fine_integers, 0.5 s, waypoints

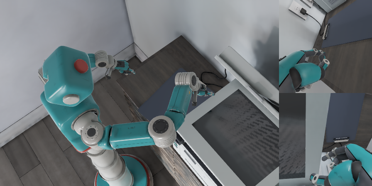R 458 -230 341, 68 -57 -47, -15 52 -84, 16, tips 10 13 82, 10 49 83, 4 29 49, -7 27 44, -14 26 39. L 311 168 125, 6 -3 -100, -86 50 -6, 0, tips 22 -51 62, 19 -72 80, 3 -26 42, -7 -25 39, -14 -25 36. Camera 20 -609 1523, 18 42 -89, 80 -59 -11
45773,-23025,34057,-6381,21955,-11478,1617,1012,1298,8227,988,4924,8267,387,2886,4915,-688,2667,4356,-1435,2591,3901,31069,16796,12463,-15529,26905,-794,0,2164,-5118,6220,1883,-7223,7986,342,-2616,4196,-670,-2463,3883,-1450,-2463,3598

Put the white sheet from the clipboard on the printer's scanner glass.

41895,-17562,42147,-6377,21960,-11476,2249,1016,854,8218,980,5319,8257,379,2872,4959,-692,2674,4312,-1415,2591,3900,31040,16829,12468,-15527,26901,-781,0,2160,-5130,6204,1908,-7197,8060,340,-2617,4189,-678,-2467,3879,-1376,-2495,3653
